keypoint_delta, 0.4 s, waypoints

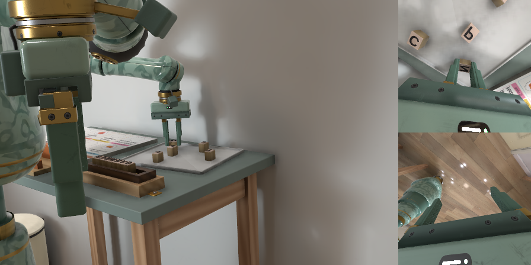R -117 127 414, 0 100 0, 20 0 -98, 110. L -96 343 1421, 0 100 0, -100 0 8, 24. Base. Camera 373, -1 22 98, 100 6 0

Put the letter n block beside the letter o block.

R500500500 L500475498523501498476501502 B500500500
